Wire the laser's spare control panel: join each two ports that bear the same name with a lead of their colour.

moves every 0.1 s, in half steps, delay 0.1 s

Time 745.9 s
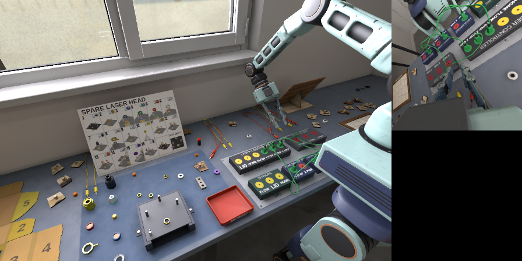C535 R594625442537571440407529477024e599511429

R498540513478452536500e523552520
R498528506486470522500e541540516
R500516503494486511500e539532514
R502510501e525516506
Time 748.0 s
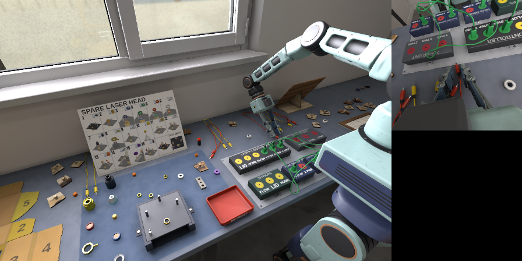C535 R594640447535571439413501451024e608535435

R500502500500500500476
hold
hold
R500502500
hold
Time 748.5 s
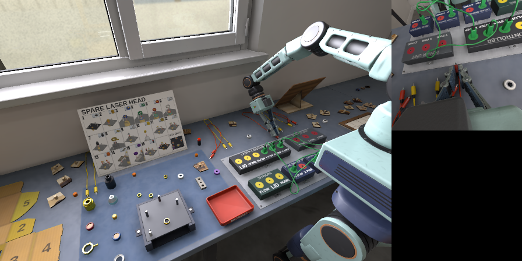C535 R593640447535571439413501451011e608535435

hold
hold
hold
hold
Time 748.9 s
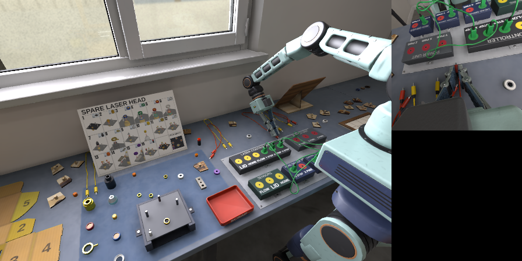C535 R594641447535571439413501451010e607535435

hold
R499496494498500499500
R500488487497502498500
R501474476497506490500
R502458467499514482500
R503440462506530462500
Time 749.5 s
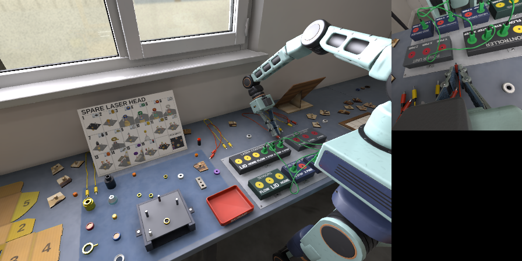C535 R593639445535570438412502452010e607532435

R504424465516548445500
R510414477526556432500
R516410489532560427500
R524412501536562425500
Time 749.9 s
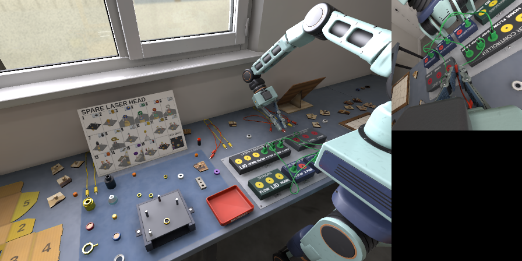C535 R595622437540563433410541484010e604519432

R538422509538560426500
R562448507541560428500
R580474503545558429500
R593496502548560429500
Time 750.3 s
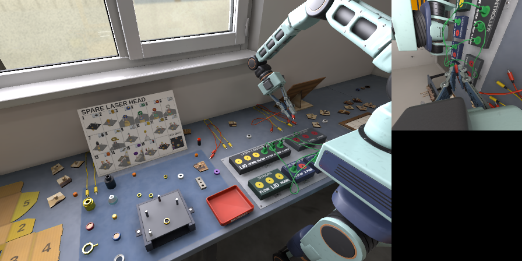C535 R603606438542560432450578537010e601506427

R595512506550560433500
R594526511552562434500
R589536514551562436500
R566554515550562437500
